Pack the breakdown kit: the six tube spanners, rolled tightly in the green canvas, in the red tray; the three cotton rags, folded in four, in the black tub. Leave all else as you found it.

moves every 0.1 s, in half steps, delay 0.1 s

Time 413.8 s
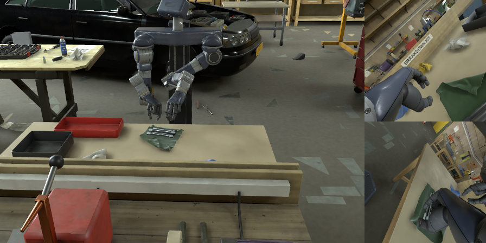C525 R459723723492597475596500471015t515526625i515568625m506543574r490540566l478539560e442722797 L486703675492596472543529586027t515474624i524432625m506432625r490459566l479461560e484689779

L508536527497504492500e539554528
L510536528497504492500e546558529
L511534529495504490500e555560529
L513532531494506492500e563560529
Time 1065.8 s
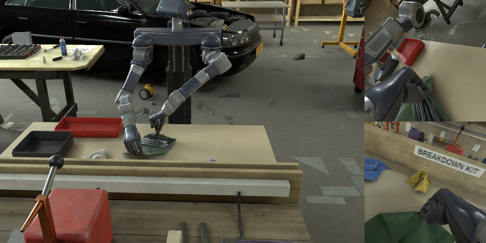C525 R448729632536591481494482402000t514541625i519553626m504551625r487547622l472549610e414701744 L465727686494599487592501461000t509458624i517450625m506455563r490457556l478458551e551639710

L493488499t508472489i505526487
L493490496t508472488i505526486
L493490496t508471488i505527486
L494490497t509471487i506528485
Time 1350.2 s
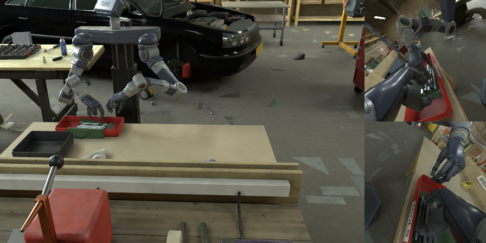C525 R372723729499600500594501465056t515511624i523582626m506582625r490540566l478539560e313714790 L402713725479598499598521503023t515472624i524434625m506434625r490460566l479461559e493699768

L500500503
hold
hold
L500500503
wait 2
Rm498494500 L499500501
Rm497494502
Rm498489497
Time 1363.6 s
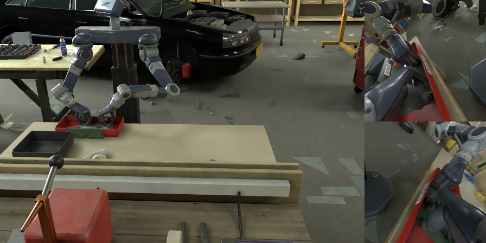C525 R355733729500600500600500494024t515526624i524565625m506565625r491540566l479539559e309713793 L389733725500600500600500495019t515470625i524436626m506435626r490460566l479461559e482697756

R504506501i500495500m500495500 L496504502t501494500i500506500m500505500
R504506501t500504500i500494500m500495500 L496506502t501495500i500506500m500505500
R504504501t500504500i500494500m500495500 Lt500494499i500508499m500506499
R504504501t500505500i500493499m500495500 L497506503t500494499i500507499m500505500
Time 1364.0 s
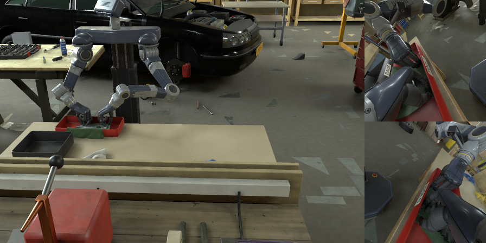C525 R356733729500600500600500494015t515529624i524561626m506558625r491540566l479539559e309713793 L388733725499600500600501494007t515464625i524441626m506442625r490460566l479461559e481697755

R507504501t500505500i500499499m500495500 L496506502t500494499i499502499m500505500
Rt501505500m500495500 L496506502t501495500m500505500
R506506503t501506500m500495500 L497506503t501497500m500506500
Rt501506500m500495500 L497506503t501498499m500506499
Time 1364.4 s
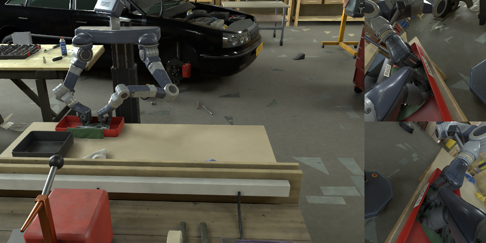C525 R356733729499600500600501494007t514534625i524559625m506552625r491540566l479539559e309713793 L387733725500600500600500495001t514461625i524444625m507447626r490460566l479461559e481697754

R504504501t501506500m500495500 Lt501495499i500501500m500503499
Rt501503499i499500500m500499499 Lt502483494i499506498m499506496r500500499l500500499
Rt502515495i498494498m499494496r499500499l500500499 Lt503473489i498511496m498511493r500500497l500500497
Rt503525490i498488496m498489493r500500497l500500497 L500504503t504469485i497512495m498514492
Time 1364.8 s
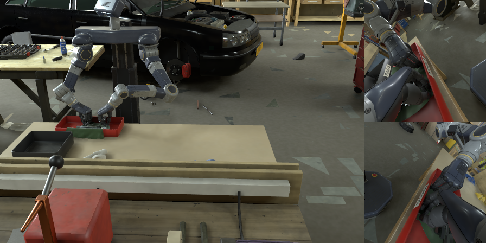C525 R357733729499600500600501495003t514537625i524559625m506549626r491540566l479539559e309713792 L387733725500600500600500495000t515459625i523447624m506448626r490460565l479461559e480697754

Rt504529487i498486495m498485492r500500497 L500504503r500500497l501500497
R500504503r500500497 L500504503t503478489m500508495r500500497
R500506503m496486492r500500497l501501498 Ll501499498
Rr500500497l501501498 Lr500500497l500500498
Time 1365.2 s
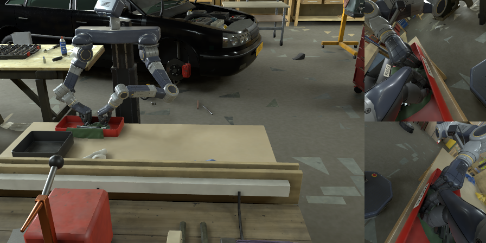C525 R357733729500600500600500495000t516542624i523552623m507548625r490540562l479540556e309713793 L387733725500600500600500494000t517451622i523446625m506455622r490460561l479460555e480697754

Rm498487492r500500497l501501498 Ll500500498
Rr500500497l500500498 Lr500499497l500500498
Rl500500498 Ll500499498
Rr500501498l500500498
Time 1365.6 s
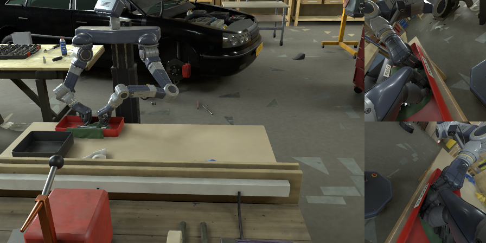C525 R357734729500600500600500495000t516543623i523552623m506547625r490540559l479541553e309713793 L387733725500600500600500494000t516451622i523446625m506455622r490460558l479460553e480697754

Rl500501498 Lr499499499l500499499
R500498500 L501502501l500499499
R500494500m499490494r499501499 L500498500r500499499
R499490499 L500494500r500499499
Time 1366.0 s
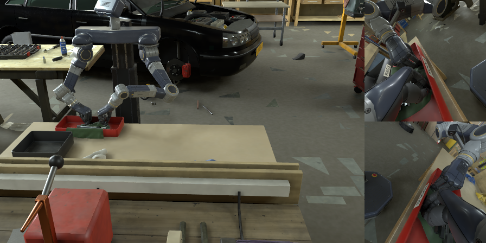C525 R357734729499600500600501495000t516548621i524553624m506544623r490541557l478541551e309713792 L387733725500600500600500494000t517451622i523445625m506455622r490459557l478459551e480697754

R499486499500502497500r499501499 L500488500i498514494
R499484499498502496500r500502499 L501486499500502503500i498514494r500499499
R498484496500500494500 L503486497500502506500
R497486494498500493500 L505486494502500507500
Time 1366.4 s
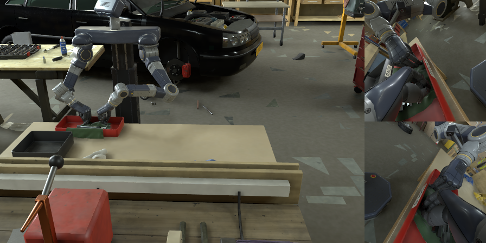C525 R357731728502600500600498494000t516548621i524553624m506544623r490542556l478542551e308712791 L387731725499600500600501493000t517450622i525445625m506455622r490458556l478458551e481697754

R495488493500500492500 L504486493500500508500
R495488493500500492500m499493494 L504490493500500508500
R495488493500500492500 L503490494500500508500
R497488492498500490500t502516492i498492497m499494496r500501499l500501499 L504490493499500510500
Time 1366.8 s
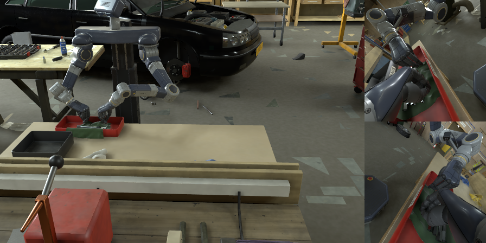C525 R356728726509600500599491494000t517548621i524554624m506545623r490543556l478542551e308712790 L387728723492600501599508494000t517450622i525445625m506455622r490457556l478458551e482698755

R500488492498500490500t500507496i499496499m499498499r500501498l500501498 L502490491500500511500t501482491i496512495m499506497r499499499l500499499
R500490492500500492500t498499500i500501500m499502501 L502492491502500510500t499491495i498507497m499502500r499499498l500499498
R497492492500500492500t497494501i500502501m499504502l500500499 L501494493500500508500t499500499i499503499m499497502r500499498
R498494493i500502501m499504502r500499502l501499502 L500496494t499505500i500501500m500495503r500499500l501500500
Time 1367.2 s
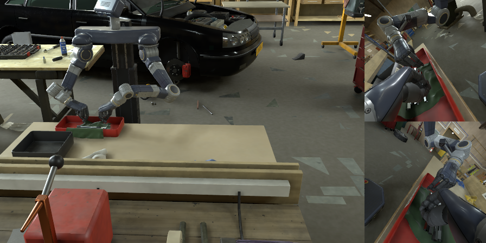C525 R356726724515599499599485494000t517547621i524555625m505546623r490544554l478543549e307711789 L388726721485599501599515494000t516450622i524445625m505456622r490457554l478457550e482699757

R498496496500500497500t498495501r500498504l501498504 L500496497500500503500t498504500i499500500m500495503r500501503l501501502
R500498500500500497500r500498505 Lr500502504l501502504
Rl500499503 Li500501500r500502504
Ri499499499 L501500501i500501500r500501503l500501503
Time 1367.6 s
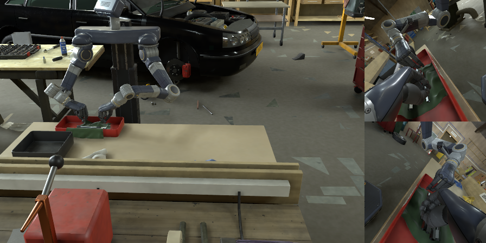C525 R356725723518598499598482494000t517545621i524557626m505547624r490542559l479540553e307711789 L387726720483599501598517494000t516453621i524444626m505455623r490458558l479459552e482699757

Rt498492502i500497500m500504502r500499507l500499506
Rt498495502i500496500 Lt498502501r500500501
Ri500496500m501503501
Rt499494501i500502500m501509500 Lt499503501m499495503
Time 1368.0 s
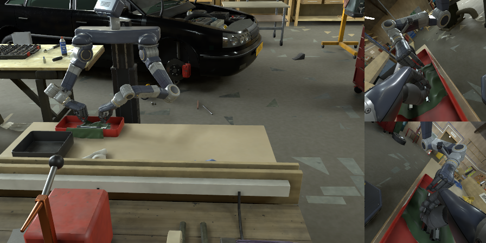C525 R356725723518598499598482494000t515539623i524554626m505551626r490540565l478539559e307711789 L387726720483599501598517494000t516453622i525444626m505455623r490459560l478460554e482699757

R502498504500500503500t500487500i500515500m501517500 L500498506t499508501i500498500m499491503r500500502l501500501
R502496507499500504500t500484500i501519501m500518500 L499496507500498497500t498518502i500491501m500483504r500502503l501501503
R503496511500500506500i500513500m500512500 L499496510500498494500t498524502i501487500m499482502r500501505l501501504
R505496513502500507500 L498494514498500493500t499519501i500487500m501482501r500501504l500501504
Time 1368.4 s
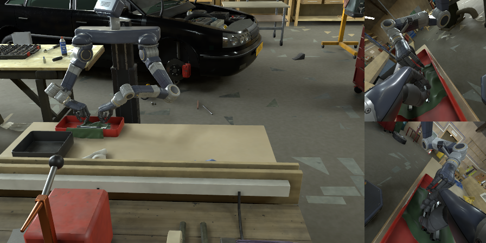C525 R356725724516599499599484494028t514525624i525568626m506568626r490540566l478539559e307711789 L387726720485599501599515495008t515464623i525439626m504442626r490460562l479460556e482699757

R503496511500500508500t501499501m501501500 L498496514498500493500t500510500m501489499r500500502l500500502
R502498513499500510500 L496496513500500492500r500500501l500500501
R503502514500500508500 L496498513500500492500
R503504511500500508500 L496502513498500493500i499500499
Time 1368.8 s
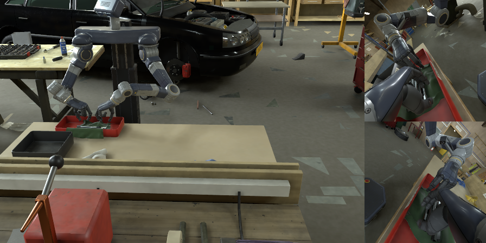C525 R356725726509600499599491494033t515523625i524570626m506571626r490540566l478539559e307711789 L387725723491600501599509494034t515478623i525428626m505429625r490460566l479461559e482697755

R503506511500500508500 L498506511500500494500m501500500
R502508510502500507500 L498508511501500493500t500499501
R502508510500500506500 L498508511500500492500m501501500e498490487
R503508508499500507500 L498506509498500493500i500501500
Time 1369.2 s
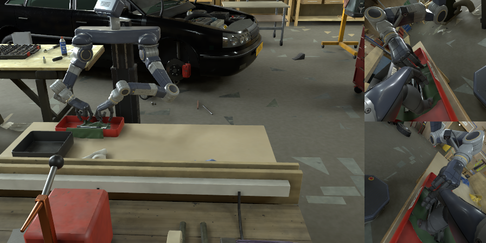C525 R356726728504600500600497494033t515523625i524570626m507571626r490540566l478539559e308711790 L386726725496600501600504494034t515478624i524429625m506429625r490460566l479461559e481696753

R502510507 L499508507498500496500
R503510506500498503500 L499510507500500497500
R502510504 L499510504
R500512503 L500510503
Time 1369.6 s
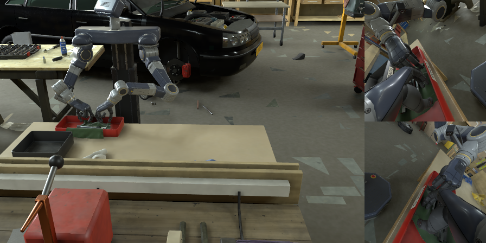C525 R356729729500600500600500494033t515523625i524570626m507571626r490540566l478539559e308712791 L386729726499600500600501494033t515478624i524430625m506429625r490460566l479461559e480696753

R500512503 L501512501
R501510501 L501512501
R501510501 L501510501
R500510503 L501510501
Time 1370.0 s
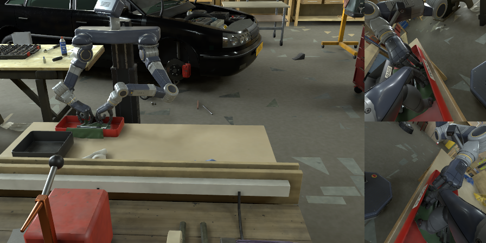C525 R356731729500600500600500494033t515523625i524570626m507571626r490540566l478539559e309713792 L386731726499600500600501495033t515478624i524430625m506429625r490460566l479461559e480697754

R500508503 L500508503
L500504503
R500502500
L501500501
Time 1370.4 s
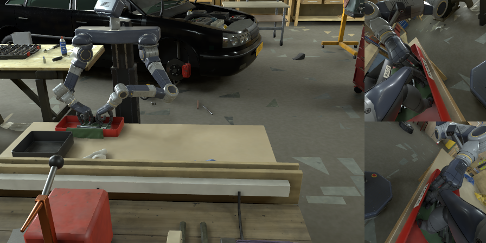C525 R356733729500600500600500494033t515523625i524570626m507571626r490540566l478539559e310713793 L386733727499600500600501494033t515478624i524430625m506429625r490460566l479461559e480698754

hold
hold
hold
R500502503 L500502503
R500504503 L500506503
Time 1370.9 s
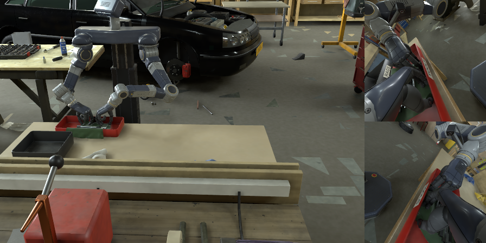C525 R356733729500600500600500494033t515523625i524570626m507571626r490540566l478539559e310713793 L386733727499600500600501494033t515478624i524430625m506429625r490460566l479461559e480698754

R500506503 L501508501
L500508500
R501506501 L500508500i500499500
hold
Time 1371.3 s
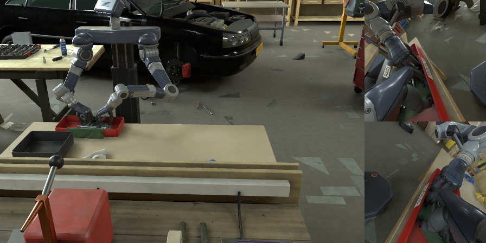C525 R356733729500600500600500494033t514523625i524570625m507570626r490540566l478539559e310714793 L386733727499600500600501495033t515478624i524430625m506430625r490460566l479461559e480698755

R500508500t501500500 Lt501499500
Ri499501500 Li500499501m500499500
R500506500
Rm500501500
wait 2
Rt500505500i500495500m500495500 Lt500495500i500505500m500505500
R501504501 L501506501
Rt500505500i500495500m500495500 Lt500495500i500506500m500505500
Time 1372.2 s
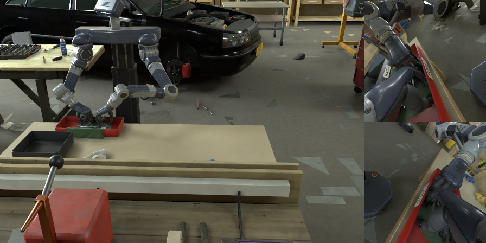C525 R356733729500600500600500494030t515524625i523569625m506568625r490540566l478539559e310713793 L386733727499600500600501495029t515476624i524431626m506431625r490460566l479461559e480698755

R501506501t500505500i500495500m500495500 Lt500496500i500506500m500505500
Rt500505500i500495500m500495500 L501508501t500496500i500506500m500505500
Rt501506500i500494500m500495500 Lt500495500i500507500m500505500
Rt501506500i500494500m500494500 L501506501t500495500i500507499m500505500
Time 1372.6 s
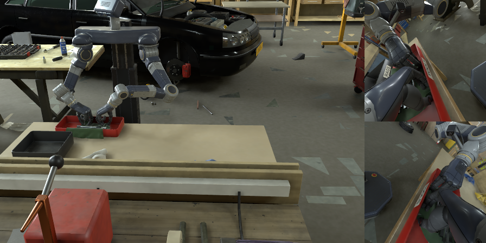C525 R356733729500600500600500494019t514528625i523564626m506562626r490540566l478539559e310714793 L386733727499600500600501495019t515471624i524437626m506438625r490460566l479461559e480698755

Rt501506500i500493500m500494500 Lt500495500i500502499m500505500
R499504501t500506500i500497499m500494500 Lt500495500m500505500
R499506501t500506500m500494500 L504508501t500494500m500506500
R499506501t500507499m500493499 Lt501493500m500501500
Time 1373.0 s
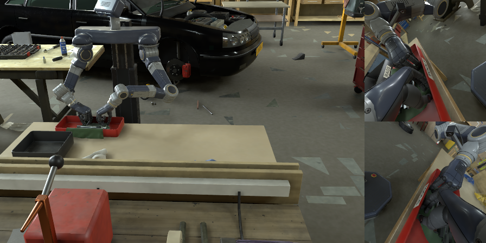C525 R357733729500600500600500494008t515534625i524560626m507555626r490540566l478539559e310714793 L386733727499600500600501495011t514467625i524440625m507441626r490460566l479461559e480698755

Rt500507500m500494500 Lt501493499
Rt500507500m500494500 L501506501t501492499
Rt501506498i500496499m499497498 Lt501493498i499502500m500504499
Rt502518493i499490497m499491495r500500498l501500499 Lt502483494i498508498m499509497r500499498l500500498
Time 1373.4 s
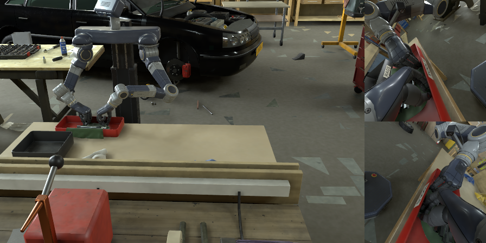C525 R357733729500600500600500494002t515538626i524560626m507550627r490540566l478539559e310713793 L386733726499600500600501495005t514462625i524439625m507442625r490460566l479461559e480698754

Rt503529487i497485495m498486492r500500497l501500497 Lt503474489i498513496m499514494r500500497l501500497
Rt504530485i497485494m498484491 Lt504472487i498513495m499515493r500500497
Rt503528487i498489496r500500497l501500497 Lr500500497l501499497
Rr500500497 Li498512495r500500497
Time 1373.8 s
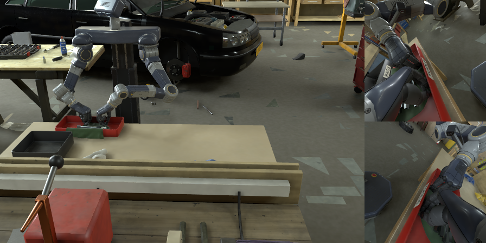C525 R357733729500600500600500494000t516543624i523553624m506548625r490540563l479539556e310714793 L386733726499600500600501495000t514458624i524443625m508444625r490460563l479461557e480698754

R503506503l500500498 L502506504r500500497l500500498
Rt502527487r500500497l500500498 Lr500500497l500500498
Rl500500498 L500506503l500500498
Rr500501497l500501498 Lr500499497l500499498
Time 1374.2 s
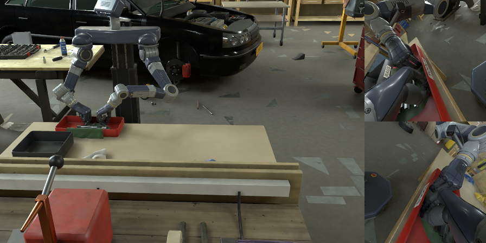C525 R357733729500600499600500494000t516543624i523553624m506548625r491540559l479540553e310714793 L385733726499600500600501495000t515458624i524443625m509444625r490460559l479460553e480698754

Rl500501498 L499506504l500499498
R504504501
Rr499501499l500501499 Lr499499499l500499499
R501506501r499501499
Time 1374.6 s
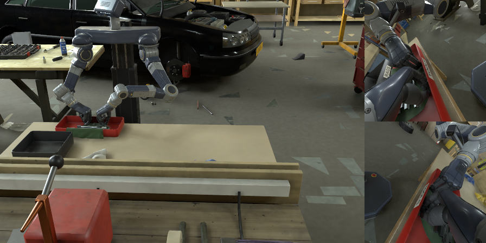C525 R357733729500600500600500494000t516543624i523553624m506548625r490542557l478541551e310714793 L385733726499600500600501495000t515458624i524443625m509444625r490458556l478458551e480698754

R501506501l500501499 Lr500498499
Rr500501499
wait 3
Rr500501500
hold
L500504503
hold
hold
R501504501 L500502503
R500500500501502501500 L500500503
R501496499 L500496500501502499500
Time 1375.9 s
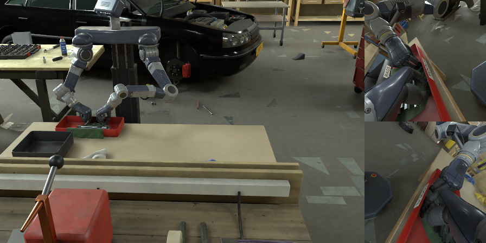C525 R357733729500600500600500494000t516543624i523553624m506548625r490543556l478542551e310714793 L385733726499600500600501495000t515458624i524443625m509444625r490457556l478458551e480698754

R501492499 L500492500
R500490500499500499500 L503490500m496515493
R499488499498500496500 L503488500500500503500
R497488497500500492500 L503490497499500507500
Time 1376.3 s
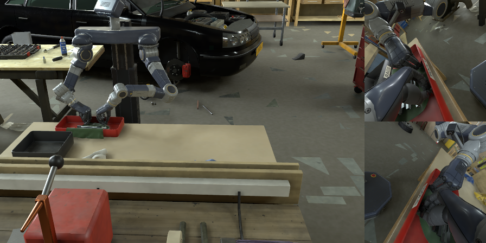C525 R357731728501600500600499493000t516543624i523553624m506547625r490543556l478542551e310713792 L385731726499600501600501494000t515458624i524445624m509445625r490457556l478458551e480697753

R497490494500500492500 L504490496499500510500t504473487i497510496
R497492494500500492500 L507490495502500510500
R498490496498500490500 L504492496502500510500
R496492496498500490500 L504494496500500508500i498511496
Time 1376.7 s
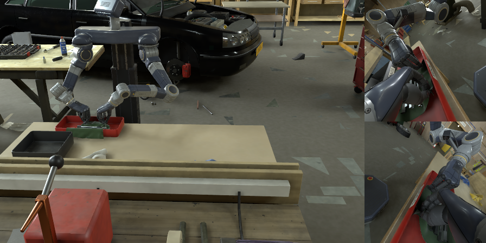C525 R356729727508600499599492494000t516543624i523553624m506548625r490543556l478542551e309713792 L386729724492600501599508494000t514458624i523445624m509445626r490457556l478458551e481699756

R496492496500500492500 L504492496500500508500
R497494497501500493500 L503494497500500508500
L503496500
hold
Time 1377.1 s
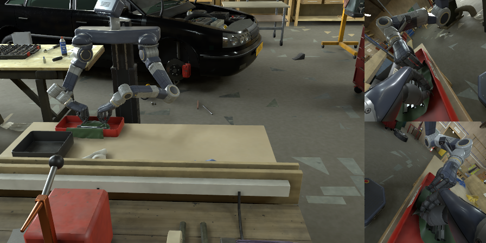C525 R356728726513599500599487494000t516543624i523553624m506548625r490543556l478542551e309713791 L386728724486599501599514494000t514458624i523445625m509445626r490457556l478458551e482700758

R500498503
hold
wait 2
R501498499499500499500 L501498499499500501500
R500494497498500496500 L500496497500500503500
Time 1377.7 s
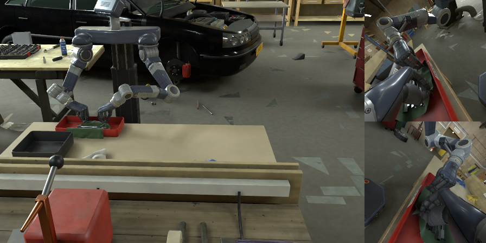C525 R356728726514599499599486494000t516543624i523553624m506548625r490543556l478542551e309713791 L386728723486599501599514494000t514458624i523445625m509445626r490457556l478458551e482700758

R500492497 L501492496500500503500
R500492494500500497500 L501492496499500504500
R500492494500500494500 L503492494500500506500
R500490494500500494500 L503490494500500506500
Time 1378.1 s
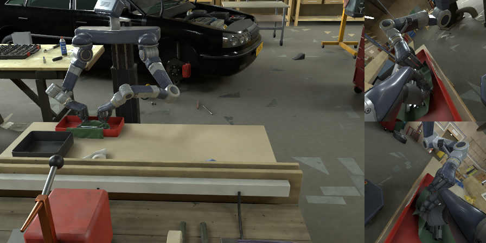C525 R356726724517599499598483494000t516543624i523553624m506547625r490543556l478542551e309712790 L386727722483599501598517494000t514458624i523445625m509445626r490457556l478458551e482700758

R500492494498500496500 L501490493
R500492494498500496500 L500492494499500504500
R498492493500500494500 L500492494500500506500
R498492493500500494500 L501492493
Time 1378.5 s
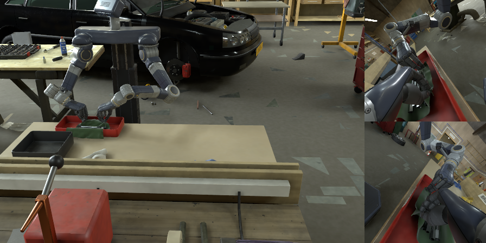C525 R355725722520598499598479494000t516543624i523553624m506547625r490543556l478542551e308711789 L386725720480598501598520494000t514458624i523445625m509445626r490457556l478458551e482700758

R500492494498500496500 L501492493500500503500
R501492493498500496500 L501492493500500506500
R500492492 L501494493500500506500
R500494492500500497500 L502494491499500504500
